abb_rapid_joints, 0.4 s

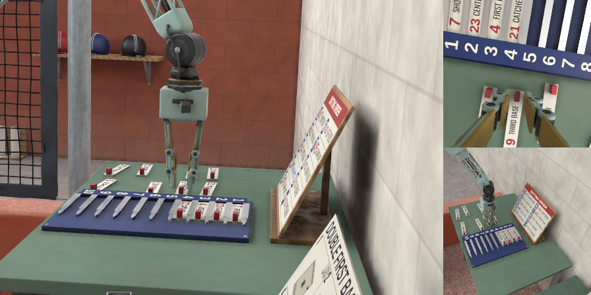R joints 17 47 101 0 32 -108, 788 -228 45, 0 0 -100, -100 -2 0, 30. Torso joints 143. Camera 1005 -2039 489, -6 98 -19, 100 7 4
MoveAbsJ [16.7,47.1,101.1,-0.3,31.9,-107.9], vmax, fine, tool0;
g_MoveTo 30.0;
Set_torso [142.8];

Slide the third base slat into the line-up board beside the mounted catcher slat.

MoveAbsJ [16.7,47.8,101.2,-0.3,31.1,-107.8], vmax, fine, tool0;
g_MoveTo 0.0;
